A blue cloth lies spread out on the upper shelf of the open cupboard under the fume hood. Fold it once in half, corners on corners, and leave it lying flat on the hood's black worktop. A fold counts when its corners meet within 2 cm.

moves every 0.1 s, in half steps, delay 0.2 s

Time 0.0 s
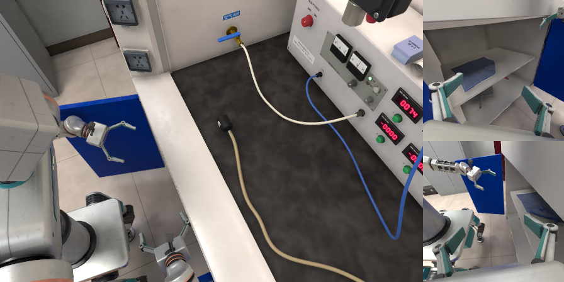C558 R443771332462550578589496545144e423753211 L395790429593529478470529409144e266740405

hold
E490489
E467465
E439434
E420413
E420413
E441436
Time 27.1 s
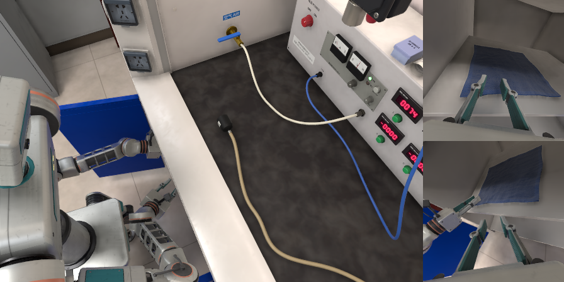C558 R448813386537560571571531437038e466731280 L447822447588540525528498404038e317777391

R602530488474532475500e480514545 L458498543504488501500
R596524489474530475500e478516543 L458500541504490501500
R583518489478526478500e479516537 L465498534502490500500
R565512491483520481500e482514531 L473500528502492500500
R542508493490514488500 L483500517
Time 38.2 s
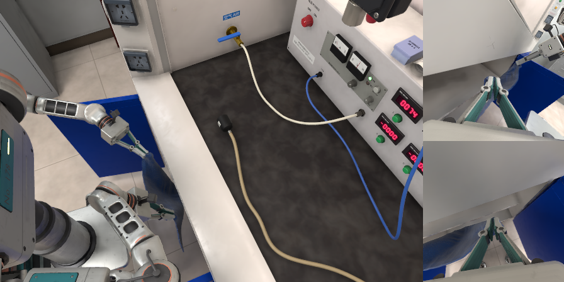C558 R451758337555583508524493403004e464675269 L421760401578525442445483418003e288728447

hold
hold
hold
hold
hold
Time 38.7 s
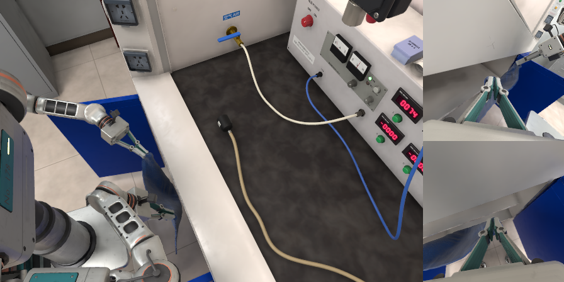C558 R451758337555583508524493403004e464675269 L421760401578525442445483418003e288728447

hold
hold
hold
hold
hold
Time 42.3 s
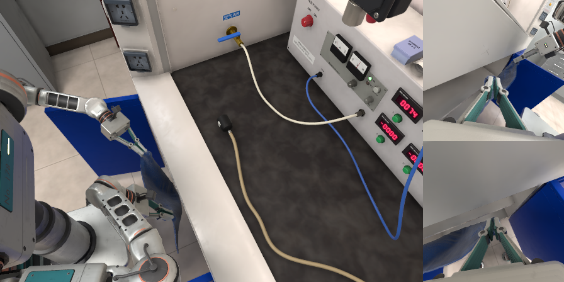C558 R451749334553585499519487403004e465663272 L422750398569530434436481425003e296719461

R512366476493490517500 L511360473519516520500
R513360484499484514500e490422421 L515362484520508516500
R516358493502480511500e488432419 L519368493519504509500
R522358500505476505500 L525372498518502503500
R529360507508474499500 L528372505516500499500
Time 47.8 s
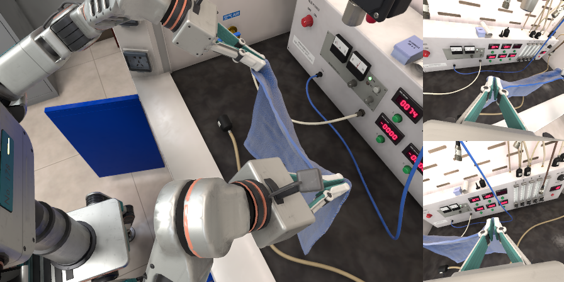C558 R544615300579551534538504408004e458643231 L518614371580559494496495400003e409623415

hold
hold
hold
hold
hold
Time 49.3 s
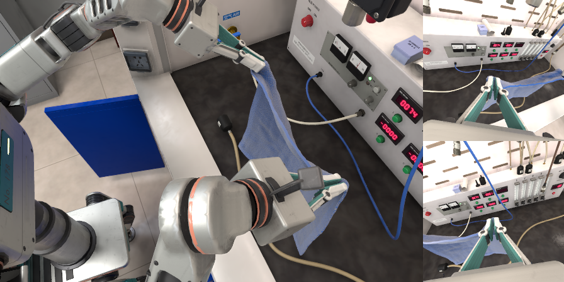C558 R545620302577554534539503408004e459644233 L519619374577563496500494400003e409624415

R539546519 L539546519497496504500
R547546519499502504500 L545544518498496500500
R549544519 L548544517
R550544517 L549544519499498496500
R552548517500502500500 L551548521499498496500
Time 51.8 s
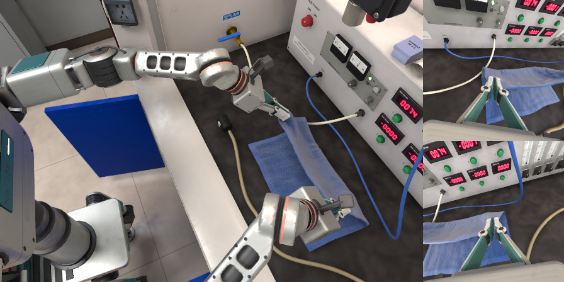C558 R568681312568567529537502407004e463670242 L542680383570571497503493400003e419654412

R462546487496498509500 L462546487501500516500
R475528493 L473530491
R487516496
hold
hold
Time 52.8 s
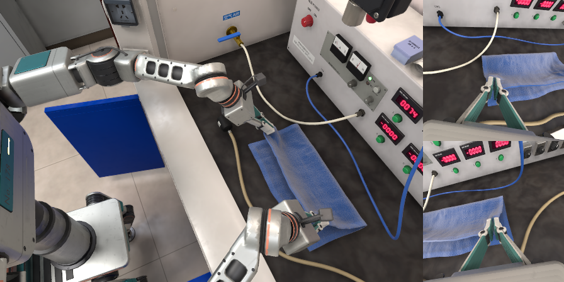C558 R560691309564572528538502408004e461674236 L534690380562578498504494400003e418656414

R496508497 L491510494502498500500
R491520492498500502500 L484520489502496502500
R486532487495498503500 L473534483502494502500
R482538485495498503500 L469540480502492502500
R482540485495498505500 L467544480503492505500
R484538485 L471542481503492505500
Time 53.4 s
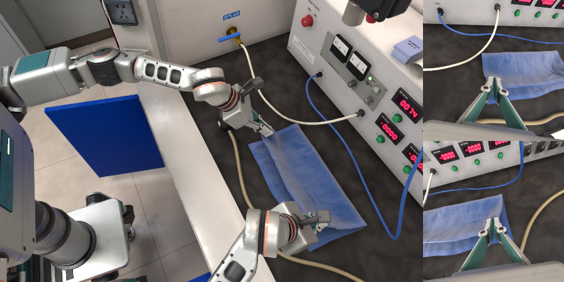C558 R558694308563573528539501408004e460676234 L532693378562579500506495400003e418658417

R488532490497498504500 L478536484503494507500e498500500
R491530492 L484532489503494505500e501494496
R495520495 L489522494e503488496
R497512495498500500512 L492512497502498502513e500488498
R501504496 L496506501
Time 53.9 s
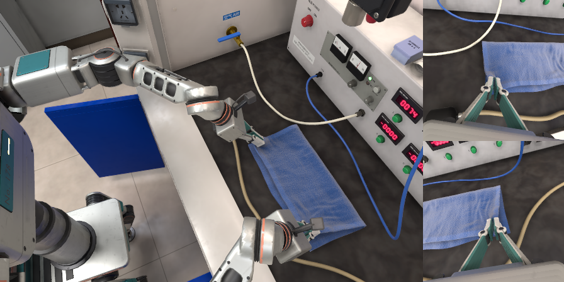C558 R555701305561575527540500408004e459678231 L527701375559580505511498401003e418659417

R501502496500500500530 L497502506500500502531
R503502494
R503500494 L499500506500500500500
R503500494 L497500506
R503498496
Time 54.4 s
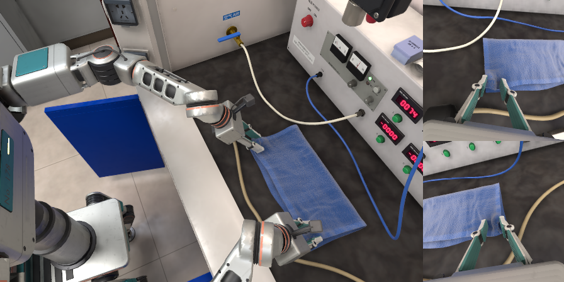C558 R555702304561575527540500408034e459679230 L526702375559581505511498401034e418658418

L497500504
R500500498
hold
hold
hold
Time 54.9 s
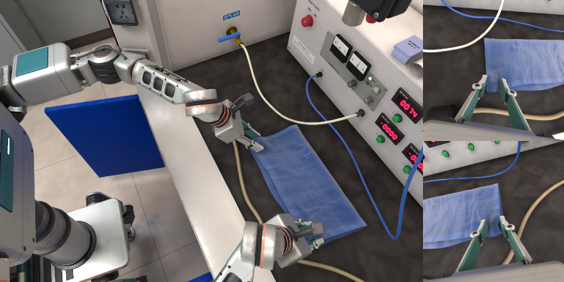C558 R556702304561575527540500408034e459679230 L525702376559581505511498401034e417658419

R503500496500500500526 L501498508500498502526
R505498493 L499496516497496504500
R506490491 L500490522495494505500
R506482489 L500482524495494507500
R504466491498500502500 L499466518494494509500
R499452492497502504500 L497452508494494509500
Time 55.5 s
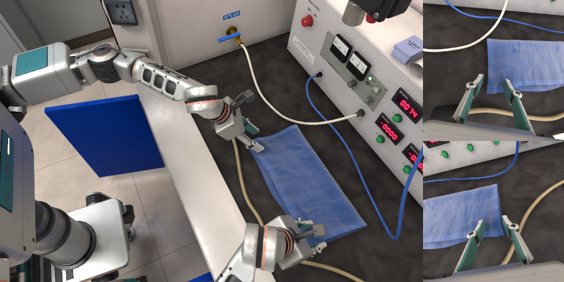C558 R557701302561575527540500408060e459678230 L525701379557582505514497401061e417657420

R493436495497502508500 L496436499494496509500
R487430496497502508500 L495430493494496509500
R486432498497502508500 L495432493494498509500
R487444496497502508500 L497442493497498508500
R492464497 L497462495
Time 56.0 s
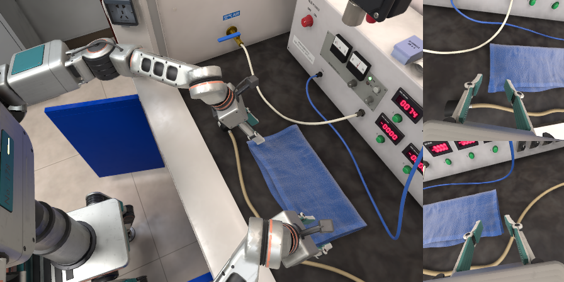C558 R555689301558577525539500408060e460671232 L525689379551586503517494402060e417649414

R496480499
hold
hold
hold
R507484497501502496513 L503486494500500498513
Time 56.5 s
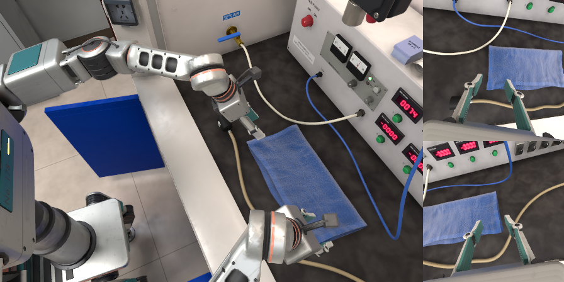C558 R554684301557579524538500408060e461668233 L524684379549587503518493402060e417646411

R514466492501504494532 L504468487499502494531
R512440480502502490500 L501440474497504491500
R502420468500498490524 L492420466496506491533
R475412457498492489500e487462457 L480410464
R452416451495488493500 L470412464496504497500
R432424447494488497500 L463422469496504501500
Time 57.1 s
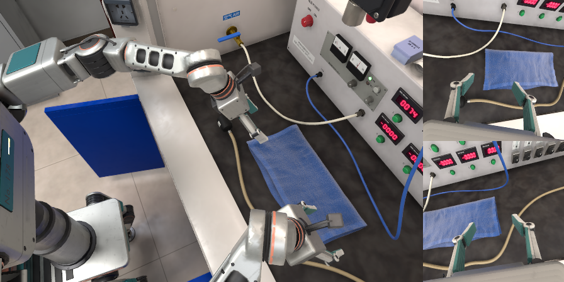C558 R556675298561576524538499407100e460664231 L524675375553585501515491402101e416641411

R424436450494488501500 L462432473
R430448459495490503500 L467446480
R443460469497492504500 L474460485498502502500
R463476481 L483476491
hold
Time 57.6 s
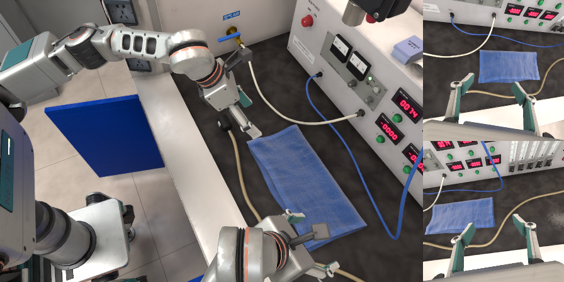C558 R543661288560575526545494411100e455658219 L517660369553585498513489401101e414633411

hold
R498498500500500502500
R500500500
R500500500
L500500500
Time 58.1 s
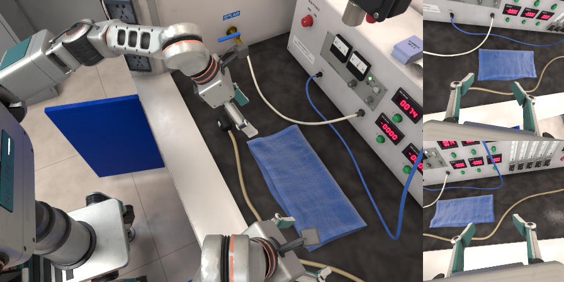C558 R539658286559576526546495411100e455657218 L516658368553585497513488401101e414632411

hold
hold
hold
hold
hold
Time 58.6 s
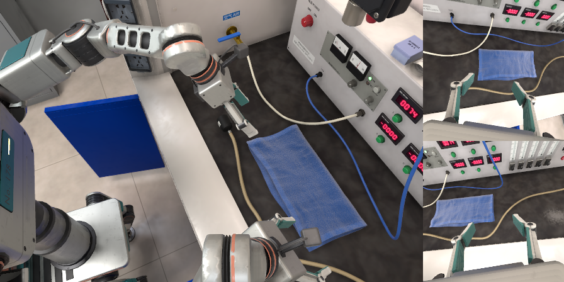C558 R539658286559576526546495411100e455657218 L516658368553585497513489401101e414632411

hold
hold
hold
hold
hold
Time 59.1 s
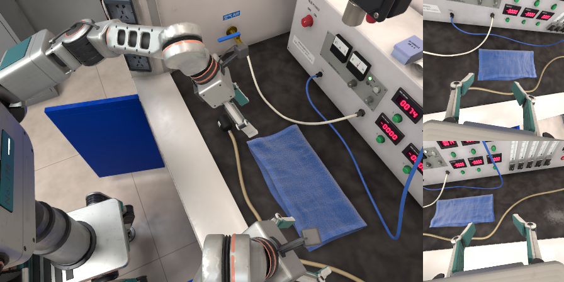C558 R539658286559576526546495411100e455657218 L516658368553585497513489401101e414632411

done
